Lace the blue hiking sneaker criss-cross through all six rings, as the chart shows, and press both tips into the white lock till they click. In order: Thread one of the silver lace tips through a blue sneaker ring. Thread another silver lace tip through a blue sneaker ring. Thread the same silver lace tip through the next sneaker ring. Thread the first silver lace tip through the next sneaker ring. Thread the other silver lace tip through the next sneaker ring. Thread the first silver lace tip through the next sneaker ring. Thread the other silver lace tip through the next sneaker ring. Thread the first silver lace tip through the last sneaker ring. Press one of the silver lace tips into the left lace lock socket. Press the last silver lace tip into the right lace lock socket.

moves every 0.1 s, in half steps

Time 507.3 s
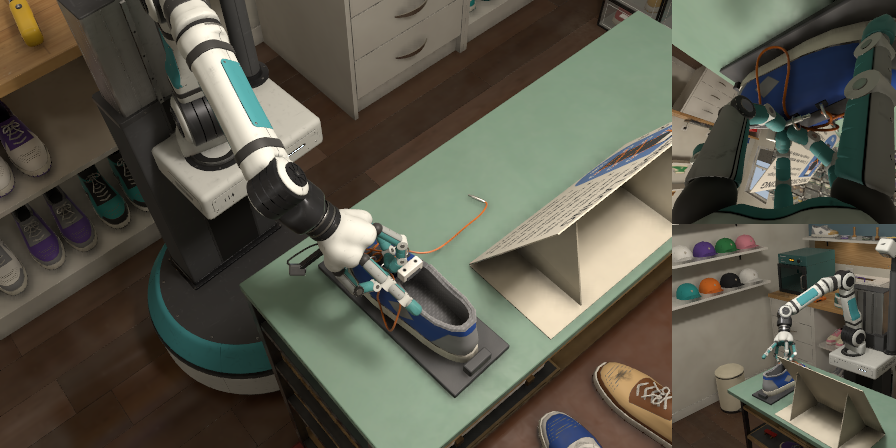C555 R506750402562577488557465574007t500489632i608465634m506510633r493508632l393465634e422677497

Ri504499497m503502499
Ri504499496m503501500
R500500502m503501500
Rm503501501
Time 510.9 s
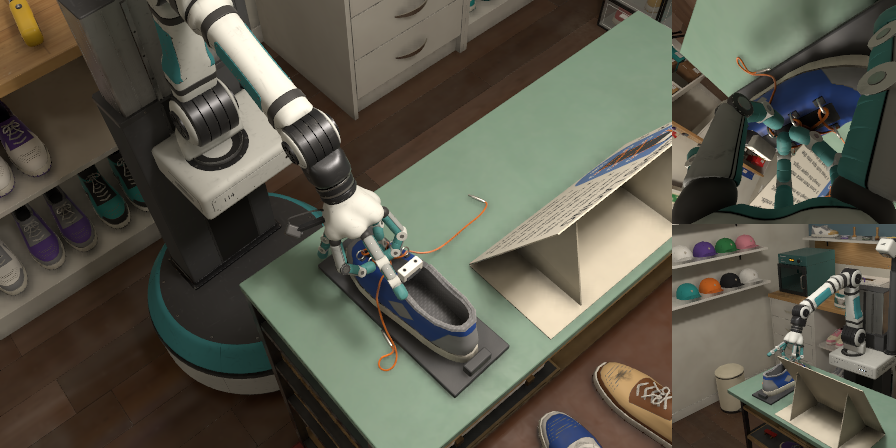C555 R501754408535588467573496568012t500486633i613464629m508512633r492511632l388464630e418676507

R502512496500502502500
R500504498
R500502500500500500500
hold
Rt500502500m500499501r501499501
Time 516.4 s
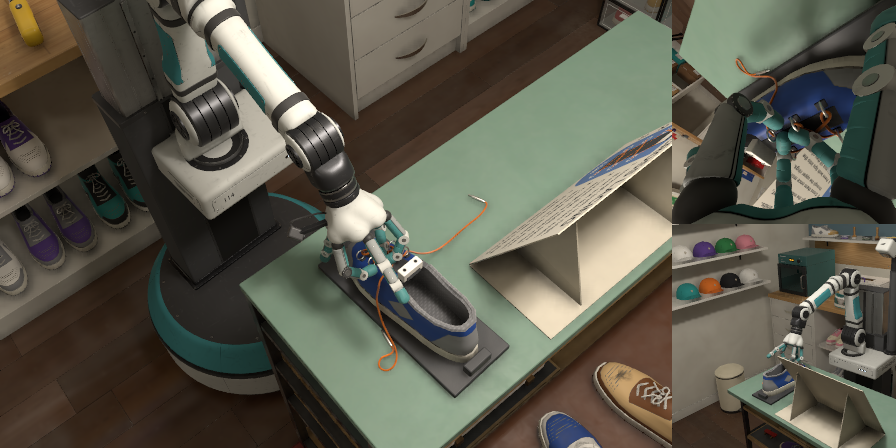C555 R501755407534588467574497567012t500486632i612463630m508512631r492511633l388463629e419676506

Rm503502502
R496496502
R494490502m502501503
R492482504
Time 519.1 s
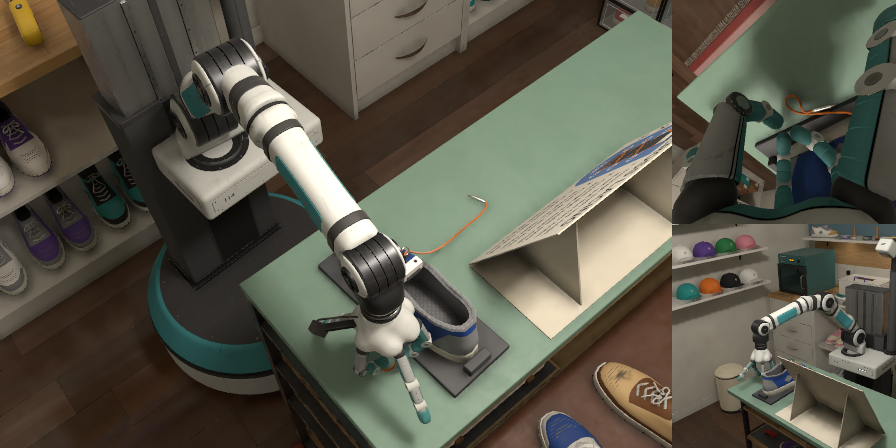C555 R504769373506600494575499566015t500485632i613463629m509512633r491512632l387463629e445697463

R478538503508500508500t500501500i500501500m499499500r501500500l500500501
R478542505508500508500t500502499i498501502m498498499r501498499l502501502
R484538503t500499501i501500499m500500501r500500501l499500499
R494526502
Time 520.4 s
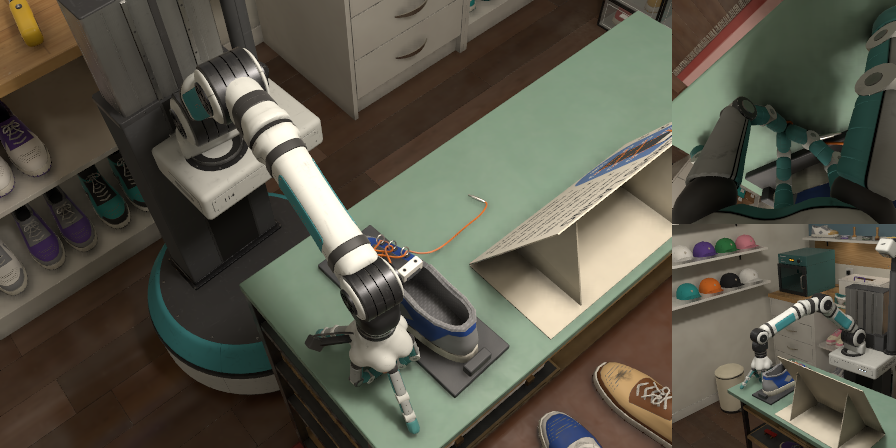C555 R500779374502600498575500566002t500491632i612464630m506507632r494507632l390465632e446699460

Rt500505500m497497501r503496501
Rt500505500m497497502r504496502
Rt500505500m496496502r504495501
Rt500506500m495496501r504497500
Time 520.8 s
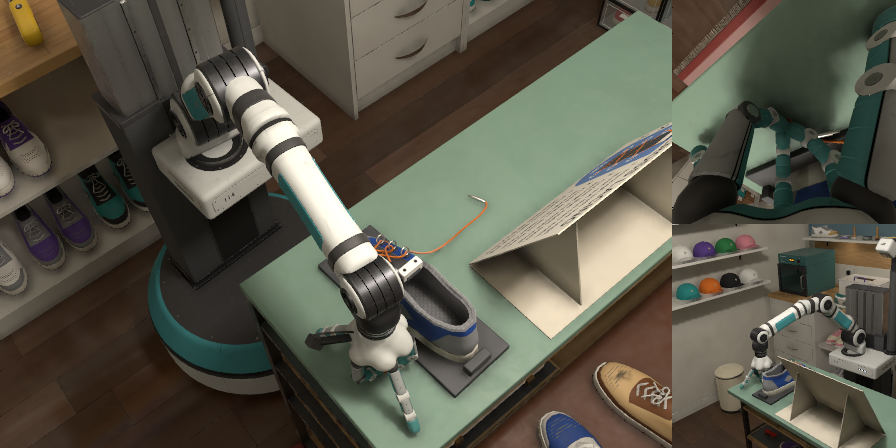C555 R500779374503600498575500566000t500494635i612464630m506505635r495505636l390465632e446699460

Rt500502498m494495499r502499498
Rt500503497m496499498r503498498
Rt500505495i498500501m495497497r505496497l498499498
Rt500507494i494502505m494496496r507495496l502500501
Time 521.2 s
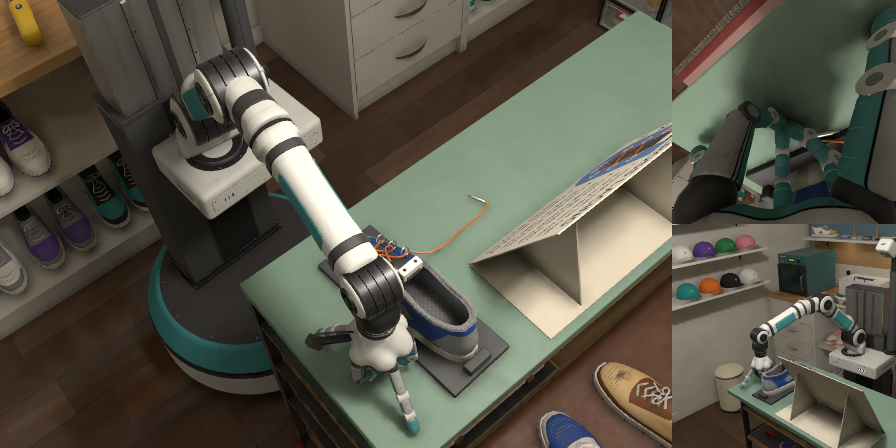C555 R500779374502600498575500566000t500494635i611464631m506504635r494504636l390465632e446699460

R496508500i494502505l504501503
Ri494502505l505501504
Ri494502505l503501502
Ri494502505
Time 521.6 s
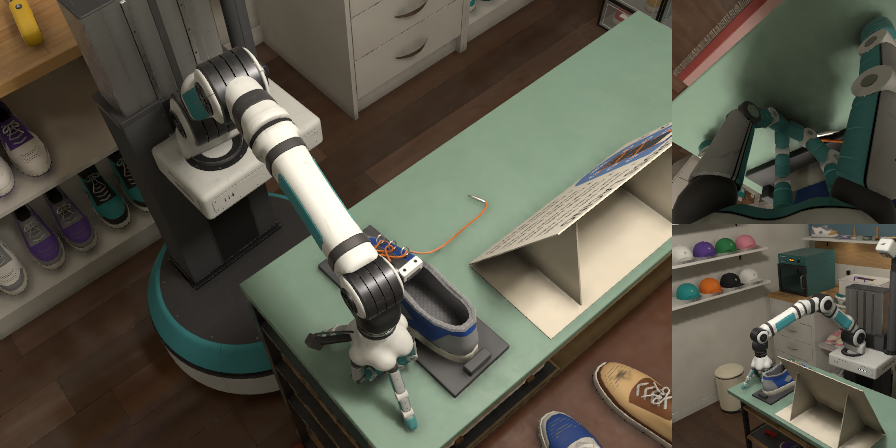C555 R500779374502600498575500566000t500494635i606466635m505504635r494504636l398467639e446699460

Ri494502504l499500500
Ri494502505
Ri494502504
R496508500t500508493r507495495l500500499
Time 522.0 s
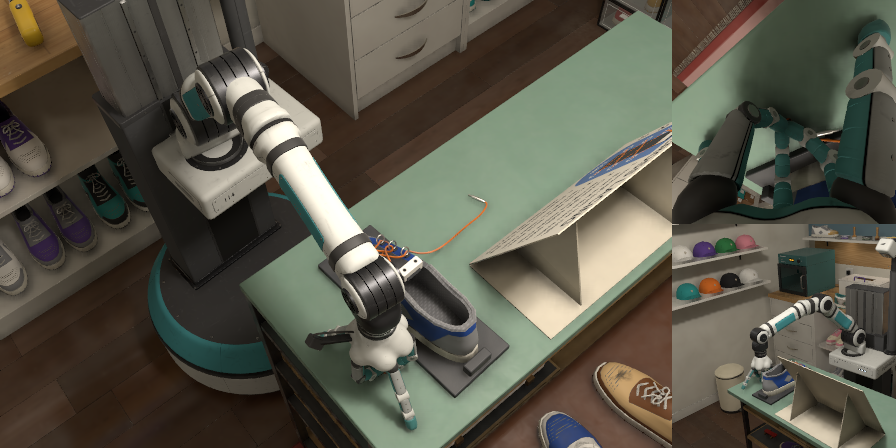C555 R500778374502600498575500566000t500494635i605466636m505504635r494504636l398467638e446699460

R494502498498500498500t500511491i495501503m493493494r508493493l502501501
R490492495496500496500t500512490i494502504m492492493r509492493l505502503
R484476495494500492500i493502504r509492492l507502504
R478460497489500489500i493501504
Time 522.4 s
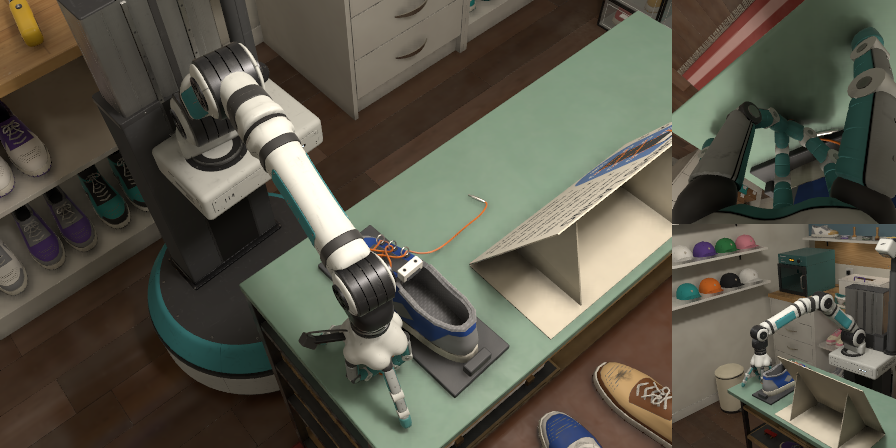C555 R499776373504600496575500566000t500495635i601468639m506504636r494504636l403469641e444698462

R470446502487498489500i493502504l506502503
R466440508487498489500i494502504l505502503
R464438510485500487500i494502503l505502502
R464440510485502487500i494502503
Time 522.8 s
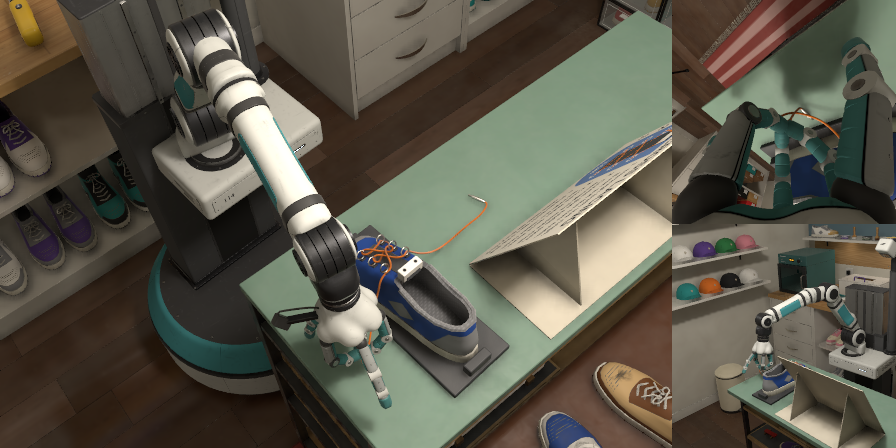C555 R491762374514598484575500566000t500495635i592470644m506504636r494504636l410471645e436688471

R467448512489500491500
R469462516494500492500m491492492
R469476520496500496500
R471490524
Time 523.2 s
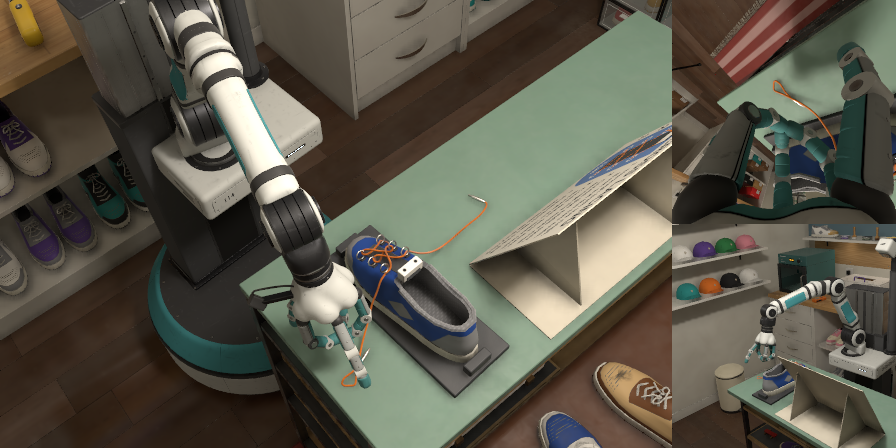C555 R485755377519596479575500566000t500495635i589471645m506504636r494504636l411471645e429683481

R479506517502500502500t500504495i504498498m495497496r506496496l495498498
R490518507504500504500i509497495l490497495
R502530496508500506500t500505495i512496494l488496494
R508534492508500508500i505499498r506497496l496498498
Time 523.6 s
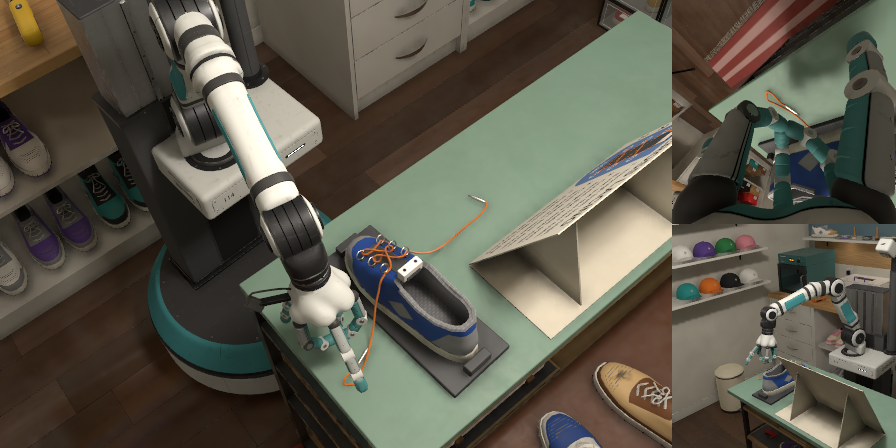C555 R484760378516597483575499566000t500493635i599468640m506504636r494504637l401468640e429683480

R511534487509500510500t500504497i504499497m495498498r505498497l496499497
R515530483508500508500i504499497r504498497l496499497
R521530479508500506500i507498495m496498498l493498495
R525530475506500506500t500503496i506498495m496498497l493498495
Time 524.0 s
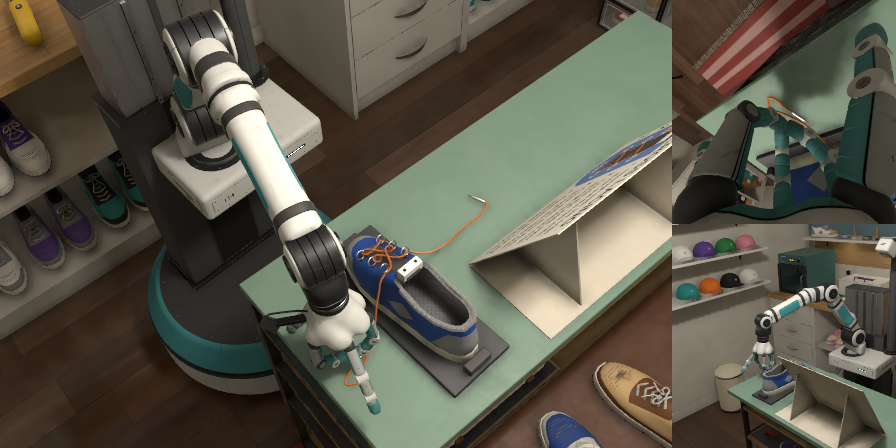C555 R487767375510599489575499566000t500493635i603467637m506504636r494504637l397467637e435688471

R527528473506500508500i504498497
R527528475506500506500i503499498l497499498
R525526477506500506500t500504496i501500499m496498497r504497496l499499500
R521522479506500506500l502500501
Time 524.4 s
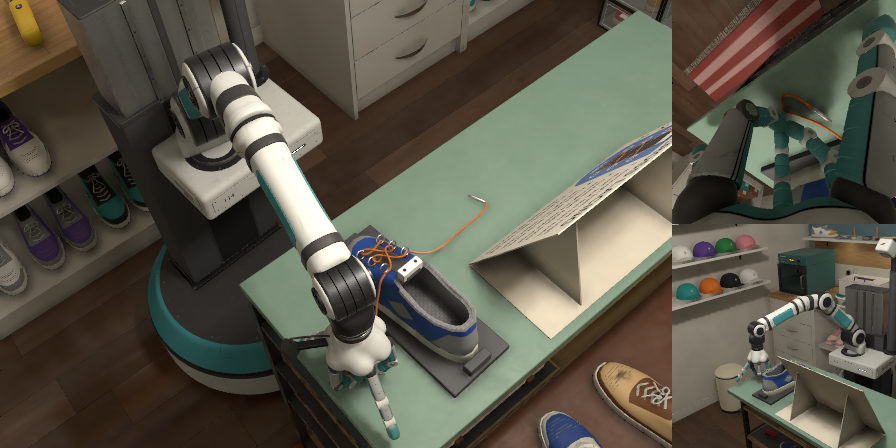C555 R493774368504600495575500566000t500493634i607465634m506504635r494504636l392465634e441697461

R515516483
R509510489502500502500i498500501l500500499
Rt500500497i501499500m498501498r502500497l495499496
R500500500t500494498i504498497m502506498r498506498l493498494
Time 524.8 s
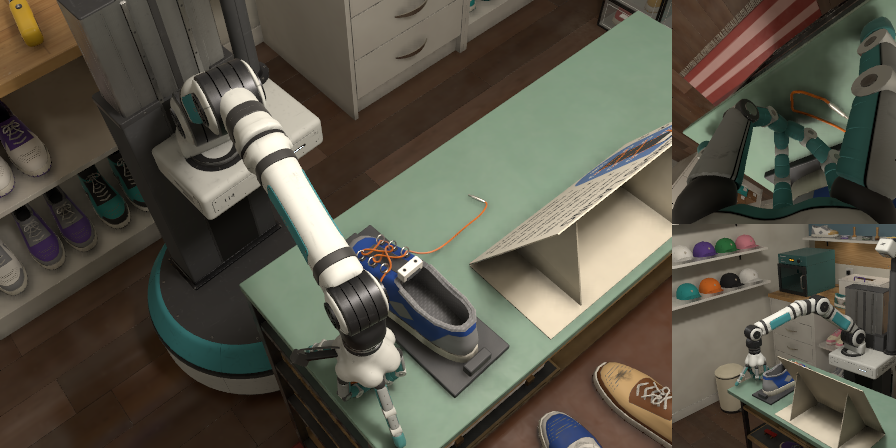C555 R495776366503600497575500566000t500492633i607465634m506504634r493504635l396466637e444702457

Rt500491499i507498495m505510500r496508497
Rm504508499r496508499l495498496
Rt500496500m502505499r498504499l496499497
Rl496499496
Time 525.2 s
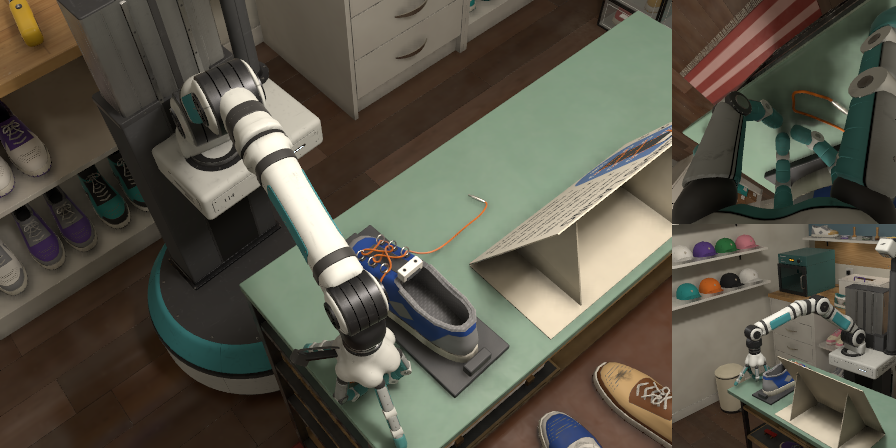C555 R495776366503600497575500566016t500484633i612464630m510513633r490512633l392465634e444702457

Rl496499497
Rr501501500l495498495
Rt500501500
Rm499499500
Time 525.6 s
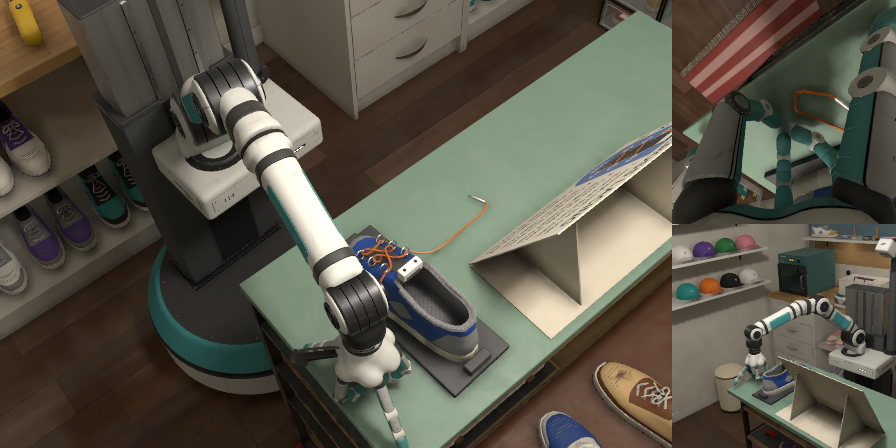C555 R495776366503600497575500566016t500484632i611464631m510513632r491512633l388464630e444702457

Rl499500499
hold
hold
hold
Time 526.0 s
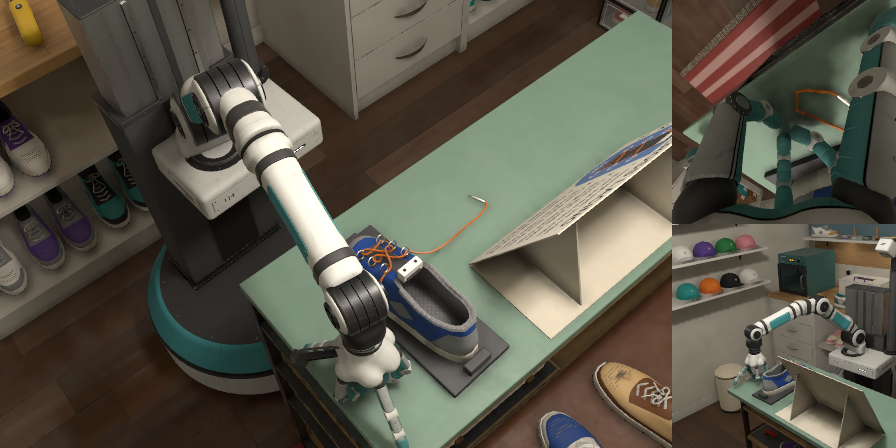C555 R495776366503600497575500566015t500485632i611464631m509512632r491512633l387464629e444702457

hold
R496488504498500496500
R493476512496502494500t500498500m501502500r499501500
R486462539494508494500i502499498
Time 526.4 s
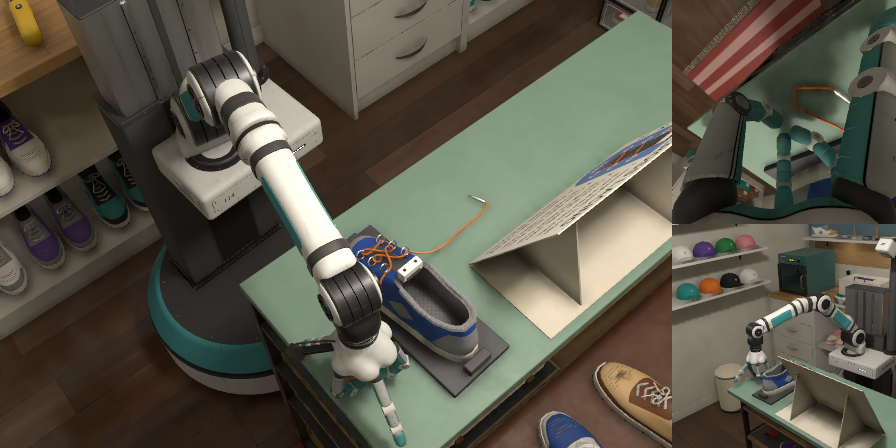C555 R494773368506600495576499565016t500484632i611464631m509513632r490513633l387464629e443699459

R479456561494512494500
R479462559496510496500
R484478541500508498500
R491492520
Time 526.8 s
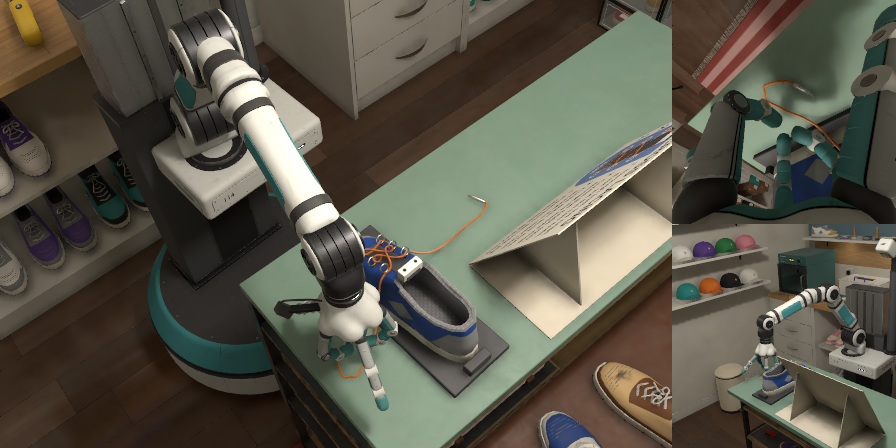C555 R491767379508599492580499559018t500483632i613463629m510514632r490513633l387464629e437689471

R496496506
hold
hold
hold
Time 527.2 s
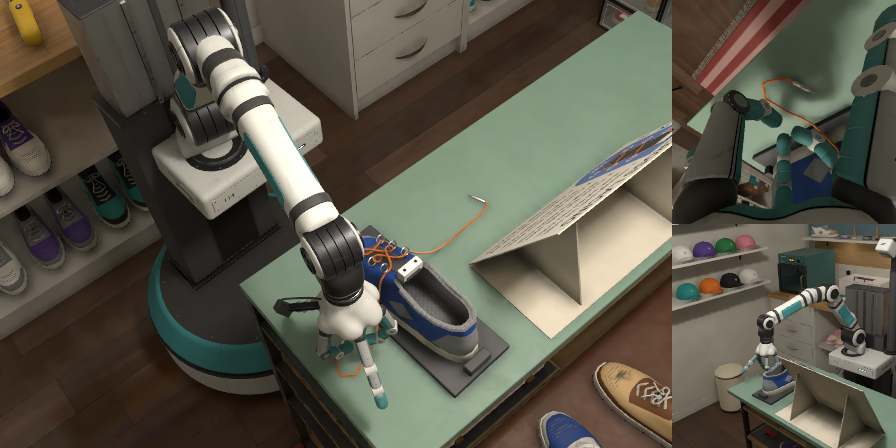C555 R491767379508599492580499559018t500483632i613463629m510514632r490513633l387464629e437688472

hold
hold
hold
hold
